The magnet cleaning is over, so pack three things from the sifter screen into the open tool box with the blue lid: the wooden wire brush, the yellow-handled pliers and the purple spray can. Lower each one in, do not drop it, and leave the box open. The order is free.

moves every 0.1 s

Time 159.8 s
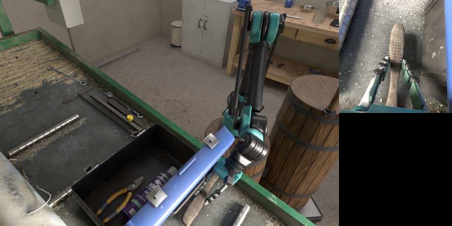C540 R530695368442578479430464562034

R503489496
R507477491
R512464489
R518457492
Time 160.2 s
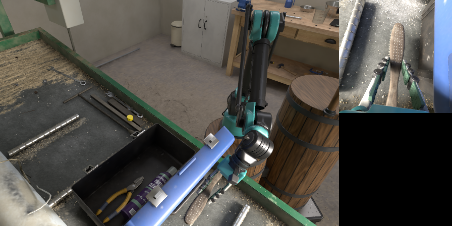C540 R532687365441579480430464562034

R526460507
R532468523
R535476535
R536482539
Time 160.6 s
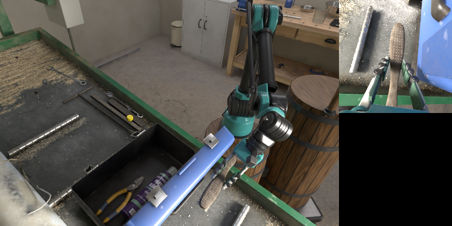C540 R545673372441578480430464562034

R536485541
R535485541500501500500
R535485541
R535484541
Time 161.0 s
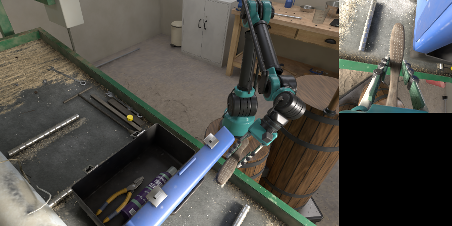C540 R561666390441578479431464562034

R531484543500501500500
R523483545
R507482548500501500500
R490482548
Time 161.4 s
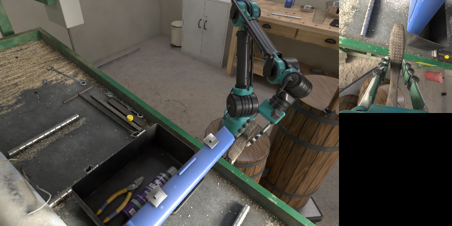C540 R569659409441578480431464563034

R475484544500502500500
R466485539
R461485536500502501500
R460486534500502502500
